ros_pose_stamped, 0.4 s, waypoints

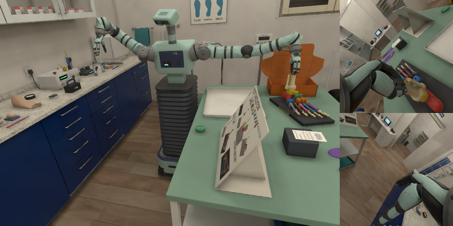R 391 -403 395, 0 0 -100, 100 0 0, 81, tips 13 -10 103, 18 89 104, 3 90 105. L 252 803 221, 0 1 -100, -99 -14 0, 22, tips 15 -21 104, 18 -54 104, 4 -58 105. Base. Camera 1639 436 600, -86 -27 -44, -27 96 -8
right_pose: {position: {x: 0.3914, y: -0.4028, z: 0.3954}, orientation: {x: -0.707, y: -0.707, z: -0.002, w: 0.002}}
right_gripper: {position: 0.0806}
right_thumb: {thumb_x: 0.0126, thumb_y: -0.0104, thumb_z: 0.1033}
right_index: {index_x: 0.0178, index_y: 0.0890, index_z: 0.1043}
right_middle: {middle_x: 0.0034, middle_y: 0.0896, middle_z: 0.1053}
left_pose: {position: {x: 0.2517, y: 0.8031, z: 0.2209}, orientation: {x: -0.754, y: 0.656, z: 0.003, w: 0.003}}
left_gripper: {position: 0.0220}
left_thumb: {thumb_x: 0.0151, thumb_y: -0.0211, thumb_z: 0.1041}
left_index: {index_x: 0.0179, index_y: -0.0538, index_z: 0.1044}
left_middle: {middle_x: 0.0036, middle_y: -0.0576, middle_z: 0.1049}
base: {forward: 0.0000, left: 0.0000, turn_left: 0.000}

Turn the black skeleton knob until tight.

right_pose: {position: {x: 0.3917, y: -0.4016, z: 0.3957}, orientation: {x: -0.707, y: -0.707, z: -0.001, w: 0.001}}
right_thumb: {thumb_x: 0.0126, thumb_y: -0.0103, thumb_z: 0.1033}
left_pose: {position: {x: 0.2523, y: 0.8055, z: 0.2208}, orientation: {x: -0.754, y: 0.657, z: 0.002, w: 0.003}}
left_gripper: {position: 0.0207}
left_thumb: {thumb_x: 0.0156, thumb_y: -0.0208, thumb_z: 0.1041}
left_index: {index_x: 0.0180, index_y: -0.0545, index_z: 0.1044}
left_middle: {middle_x: 0.0036, middle_y: -0.0586, middle_z: 0.1049}
base: {forward: 0.0000, left: -0.0001, turn_left: 0.000}
